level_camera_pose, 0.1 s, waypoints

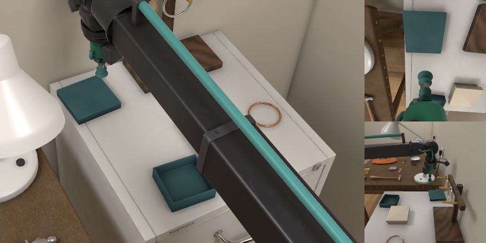R -91 803 865, 0 100 -1, 64 0 77, 40. Camera 921, 6 73 68, 100 -8 0
R477701466500600499564500577040

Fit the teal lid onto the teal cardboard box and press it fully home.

R475705470500600500566500575040
